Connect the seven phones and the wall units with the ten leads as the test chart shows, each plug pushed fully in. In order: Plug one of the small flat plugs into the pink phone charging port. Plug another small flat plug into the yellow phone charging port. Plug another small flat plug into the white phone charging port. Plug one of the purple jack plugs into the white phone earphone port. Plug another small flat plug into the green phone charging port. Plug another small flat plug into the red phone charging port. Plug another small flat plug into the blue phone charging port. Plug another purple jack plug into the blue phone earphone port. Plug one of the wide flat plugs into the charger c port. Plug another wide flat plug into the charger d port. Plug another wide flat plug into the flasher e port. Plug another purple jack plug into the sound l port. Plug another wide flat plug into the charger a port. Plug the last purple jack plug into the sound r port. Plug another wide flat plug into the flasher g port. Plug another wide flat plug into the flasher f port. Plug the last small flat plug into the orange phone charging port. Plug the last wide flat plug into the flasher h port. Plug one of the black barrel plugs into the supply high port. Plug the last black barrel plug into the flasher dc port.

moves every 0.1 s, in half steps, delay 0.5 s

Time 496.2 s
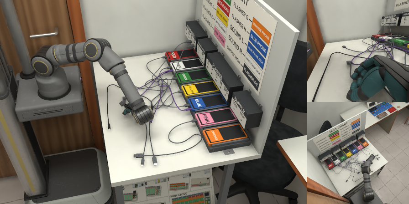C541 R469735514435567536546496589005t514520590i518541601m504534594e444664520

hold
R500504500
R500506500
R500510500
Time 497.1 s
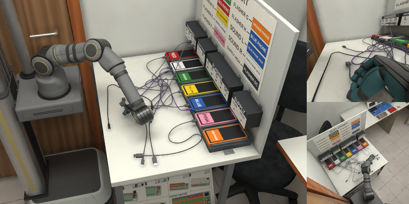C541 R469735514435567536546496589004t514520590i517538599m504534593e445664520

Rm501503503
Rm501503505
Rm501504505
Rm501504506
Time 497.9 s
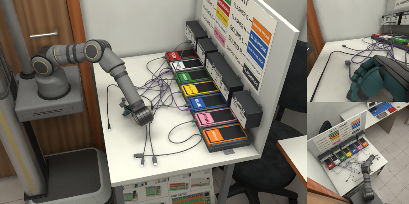C541 R469736514435567536546496589004t514520590i517538599m504534593e445665520

Ri500516505m499507503
Ri500514502m499506502
Ri500514501m499505502
Ri500513500m499503502
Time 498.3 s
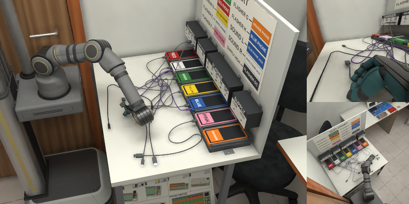C541 R469736514436567536546496589004t514520590i517538600m504534595e445665520

Ri500513499m500502503
Ri500511499m500500503
Rm500499503
Rm500499503
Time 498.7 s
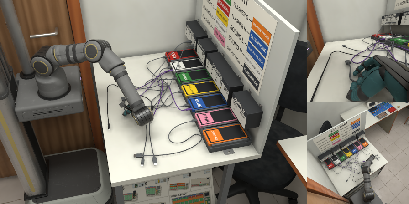C541 R469736514436567536546496589016t514520590i518559606m504536594e445665520

hold
Rm500501502
Rm500503501
Rm500504500
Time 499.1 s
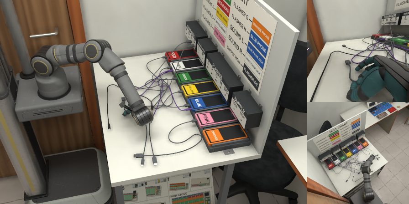C541 R469736514436567536546496589022t514520590i518573606m504535594e445665520

Rm500505499
Rm500505500
R500502500
R501496502m500501502
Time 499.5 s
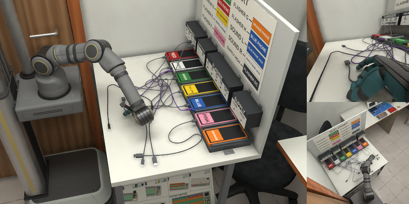C541 R469736514436567536546496589023t514520590i518576605m504533595e445665520

R501486502m500499502e494488492
R501476502e488478488
R500468500
R500474500m500499500
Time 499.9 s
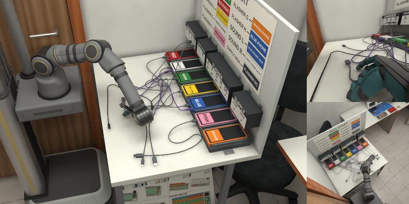C541 R469737514436567536546496589024t514520590i518576605m504536592e445665520

hold
hold
hold
hold
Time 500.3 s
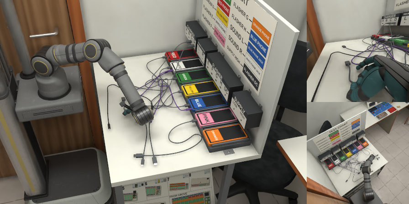C541 R469735514435567536546496589024t514519590i518576605m504536594e444663519

R498498501497504499500i496501496m500497489
R494496502497508497500i495496489m501502469
R492496506493514494500i496492487
R491494508492518492500i499491491m501505484
R491494508490520491500i501490496
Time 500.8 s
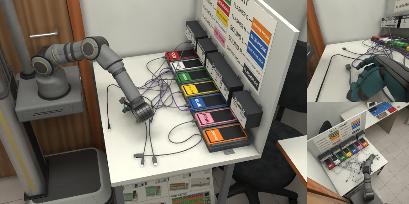C541 R469732514435567536546496589024t514519590i518576605m504535594e443661519

R491494508489520490500t500499500i501496500
R488494507489520490500t500506499i500498499m500500498
R488494507491520489500t500499500i500498500m500500499
R489492509492520491500t500499500i501496499
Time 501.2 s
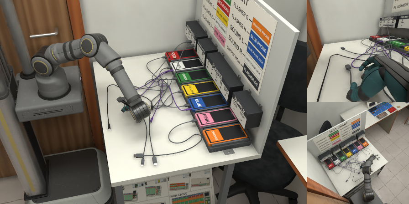C541 R468731515440570538552498586020t514519590i513568592m505536564e441656520

R491494508492520491500t501506498i502488496m500500498
R492494508492518492500t500499500i500499500m500500501
R493496505493514494500t500506499i500495499m500500499
Rt499497501i499504502m500500501
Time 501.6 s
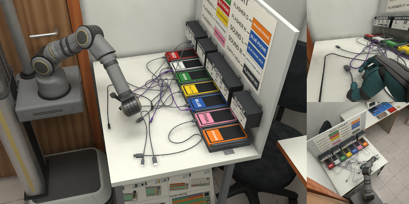C541 R466730516449576541562499578016t514522590i514563591m505537562e437649523

Rt500497501m500500501
hold
hold
hold
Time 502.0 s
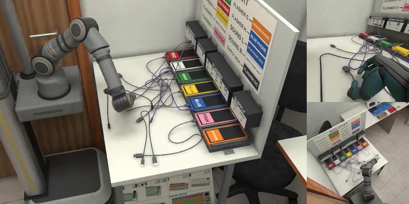C541 R465730518458580542570500571012t514523590i514557590m505537561e433643525

hold
hold
hold
hold
hold
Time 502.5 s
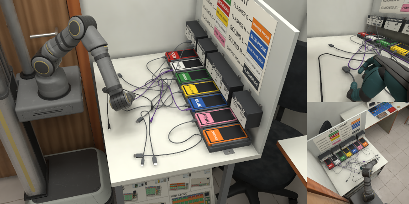C541 R465730518459581542571500570016t514520591i514559591m505537562e432642526

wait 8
R500482504499512498500
R501466506497526499500
R501458513497544497500
R501466517497554497500
R502494521497560497500
R502522521495560498500
R501546517496546500500
R501554513497528499500
R501542506
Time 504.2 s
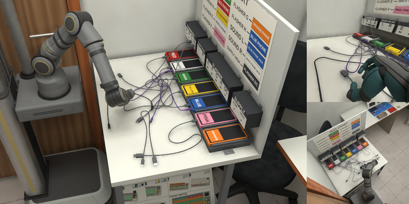C541 R465725519465582546580500560016t514520591i514559591m505537562e428637527

hold
hold
hold
hold
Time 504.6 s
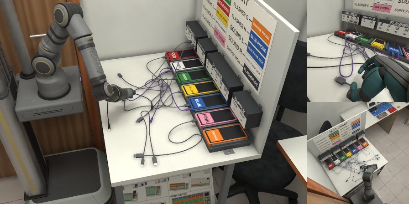C541 R466727523483583553595500530016t514520591i514559591m505537562e420631530

hold
hold
R496504517500502500500
R492508532
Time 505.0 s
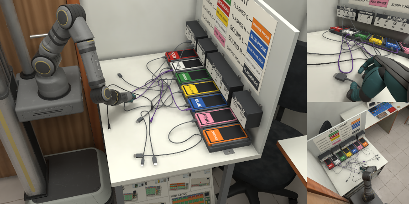C541 R466733523487584553597500525016t514520591i514559591m505537562e423633530

R490514542498504501500
R490520542
R492524532
R494526522
R498524510
R499518503
R500510500
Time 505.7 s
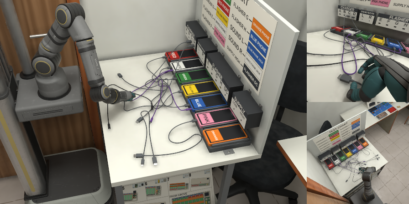C541 R465734528487584553597500524016t514520591i514559591m505537562e421632531

hold
R500506500
hold
hold
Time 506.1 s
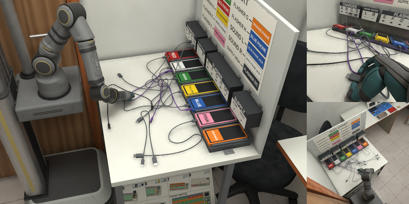C541 R464738532487584553597500523016t514520591i514559591m505537562e423633532

R500506500501500502500i499500502
Rt500502500i499499502
Rt500505500i500496501
Ri500496501
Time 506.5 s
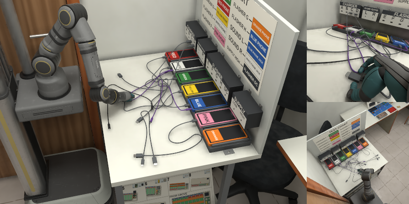C541 R464739532488584553597499523015t514520591i514559590m505537562e424633532

Ri499501501
Rt500502500
hold
Rt500502500
Rt500502500
hold
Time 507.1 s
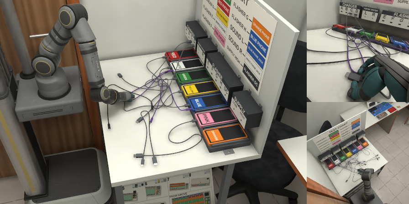C541 R464739532488584553597499523011t514523591i515557591m505537562e424634532

Rt500502500i500501501
hold
hold
Ri499501501
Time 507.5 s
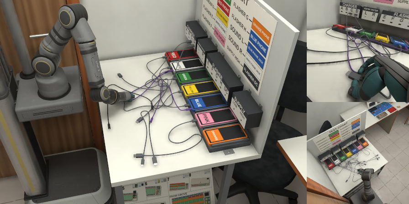C541 R464739532488584553597499523009t514526591i514558591m505537562e424634532

hold
Rt500501500
hold
Rt500498499i500499501
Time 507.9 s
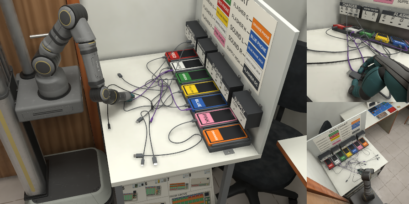C541 R464739532488584553597499523008t515527591i515559591m505537562e424634532

Rt500503497i500495499m500500498
Rt501509494i501489496m500500497
Rt501514492i502485494
Rm500500497
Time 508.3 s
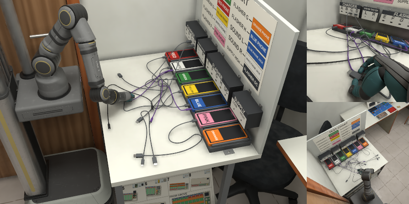C541 R464739532488584553597499523008t515528591i515559590m505537562e424634532

Rt502512494i502488496
Rm500500497
Rt502513493i502487495
Rm500500497
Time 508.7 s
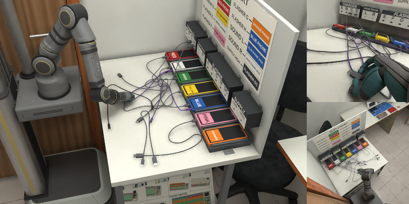C541 R464739532488584553597499523004t515530588i515555589m505537560e424634532

R498498501
R498494501
R498486501i502486494m500500498
R500482500
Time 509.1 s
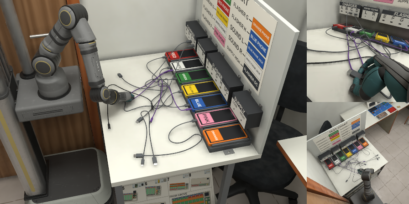C541 R464739532488584553597499523003t515530589i515555589m505537558e424634532

R502484499
Rt502514492m500501499
R502496499
hold
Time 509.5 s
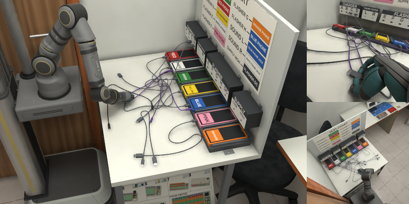C541 R464739532488584553597500523003t515530589i515555590m505537555e423633532

hold
hold
hold
hold
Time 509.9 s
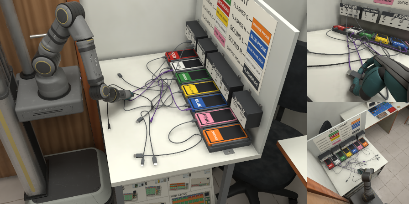C541 R464736532487584553597500523003t515530590i515555590m505537553e421632532

R500486500
R500470500
R500460500
R500460500
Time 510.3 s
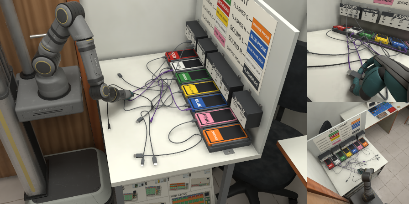C541 R464736532487584553597500523004t514530590i515555590m505538553e421632532

R500472500
hold
hold
hold
